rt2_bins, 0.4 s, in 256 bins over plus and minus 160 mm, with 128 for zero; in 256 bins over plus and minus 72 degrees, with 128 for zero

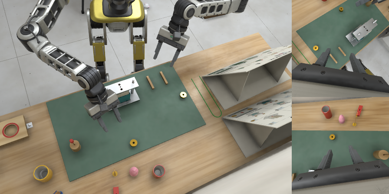R 632 -69 107, 47 30 -83, 53 -85 0, 52. L 407 153 181, 42 -29 -86, -55 -84 1, 62. Base. Camera 949 -64 959, -44 14 -89, 12 99 10

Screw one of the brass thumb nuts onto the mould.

0 158 178 100 128 127 111 135 120 151 133 127 127 139 112 128 128 128
